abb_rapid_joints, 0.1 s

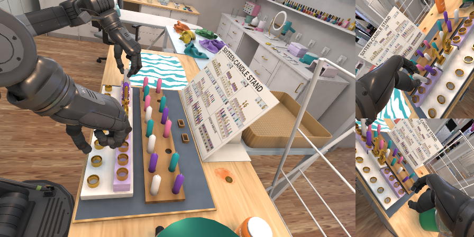R joints 116 62 -70 110 -84 88 -154, 449 -245 217, 0 0 -100, 90 43 0, 29, tips 15 25 124, 24 69 125, 7 69 125, -10 40 66, -21 39 59. L joints 110 47 -74 110 84 -82 40, 490 138 169, 1 0 -100, -91 42 0, 12, tips 15 -34 124, 24 -61 126, 6 -61 125, -10 -43 56, -22 -42 51. Torso joints 215. Base. Camera 492 -510 508, 26 74 -62, 96 -17 20
T_ROB_R: MoveAbsJ [116.3,62.4,-70.3,110.2,-84.0,87.6,-153.9], vmax, fine, tool0;
T_ROB_R: g_MoveTo 29.2;
T_ROB_R: Set_thumb [15.1,24.8,124.2];
T_ROB_R: Set_index [23.8,68.9,125.2];
T_ROB_R: Set_middle [6.5,69.1,125.4];
T_ROB_R: Set_ring [-9.9,40.1,66.0];
T_ROB_R: Set_little [-21.5,38.9,59.2];
T_ROB_L: MoveAbsJ [110.4,46.6,-74.0,109.6,83.9,-82.3,39.8], vmax, fine, tool0;
T_ROB_L: g_MoveTo 12.1;
T_ROB_L: Set_thumb [14.9,-33.6,124.3];
T_ROB_L: Set_index [24.0,-60.6,125.6];
T_ROB_L: Set_middle [5.9,-60.6,124.7];
T_ROB_L: Set_ring [-10.0,-43.1,55.8];
T_ROB_L: Set_little [-21.8,-41.7,50.9];
Set_torso [215.0];
Set_base [0.0,0.0,0.0];

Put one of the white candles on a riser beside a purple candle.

T_ROB_R: g_MoveTo 29.4;
T_ROB_R: Set_thumb [15.4,25.3,124.1];
T_ROB_R: Set_index [24.1,69.0,125.0];
T_ROB_R: Set_middle [6.6,69.3,125.4];
T_ROB_R: Set_ring [-9.9,40.1,66.2];
T_ROB_R: Set_little [-21.0,38.9,59.0];
T_ROB_L: MoveAbsJ [110.4,46.6,-74.0,109.4,84.1,-82.4,39.6], vmax, fine, tool0;
T_ROB_L: g_MoveTo 0.0;
T_ROB_L: Set_thumb [16.9,-42.6,121.3];
T_ROB_L: Set_index [22.0,-52.7,122.6];
T_ROB_L: Set_middle [5.8,-57.6,123.5];
T_ROB_L: Set_ring [-10.2,-43.4,55.7];
T_ROB_L: Set_little [-21.3,-41.2,51.4];
Set_base [0.0,-0.1,0.0];
